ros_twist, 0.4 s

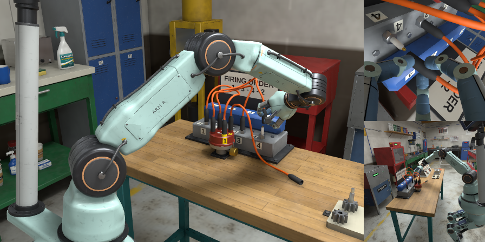R 603 -125 966, 40 73 -56, 31 47 83, 19, tips 0 -24 146, 13 2 146, -15 5 149. Base. Camera -488 -601 1392, 74 57 -36, 61 -80 -2

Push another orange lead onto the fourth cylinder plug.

twist: {linear: {x: 0.007, y: 0.006, z: -0.019}, angular: {x: 0.13, y: 0.09, z: 0.00}}
gripper: {position: 0.004}
thumb: {thumb_x: 0.000, thumb_y: 0.000, thumb_z: 0.000}
index: {index_x: 0.000, index_y: 0.000, index_z: 0.000}
middle: {middle_x: 0.000, middle_y: 0.000, middle_z: 0.000}
cmd_vel: {linear: {x: 0.000, y: 0.000}, angular: {z: 0.000}}
